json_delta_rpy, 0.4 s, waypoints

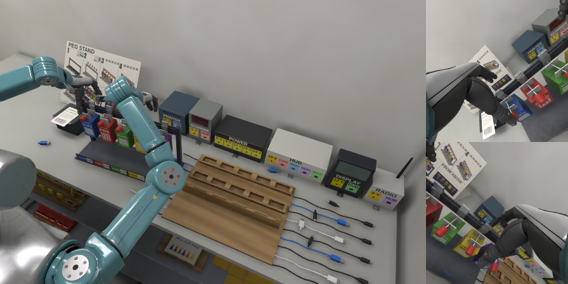R 631 -92 257, 5 0 -100, 100 0 5, 96, tips 15 -10 124, 22 104 125, 4 104 126. L 630 141 256, 6 0 -100, -100 -1 -6, 96, tips 15 10 124, 21 -105 125, 4 -104 125. Base. Camera -59 -583 948, 68 23 -70, 36 -93 5

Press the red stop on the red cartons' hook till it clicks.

{"right": {"position": {"x": 0.7, "y": -60.1, "z": 1.9}, "rotation": {"roll": 0.0, "pitch": 0.0, "yaw": -0.1}, "thumb": {"thumb_x": -0.1, "thumb_y": 0.0, "thumb_z": 0.3}, "index": {"index_x": -0.1, "index_y": -0.6, "index_z": 0.0}, "middle": {"middle_x": 0.1, "middle_y": 0.2, "middle_z": 0.0}}, "left": {"position": {"x": 0.0, "y": -59.5, "z": 1.6}, "rotation": {"roll": 0.1, "pitch": 0.0, "yaw": 0.0}, "thumb": {"thumb_x": -0.1, "thumb_y": 0.2, "thumb_z": 0.6}, "index": {"index_x": 0.1, "index_y": 0.0, "index_z": 0.3}, "middle": {"middle_x": 0.1, "middle_y": -0.2, "middle_z": 0.0}}, "base": {"forward": -0.1, "left": -0.2, "turn_left": 0.0}}
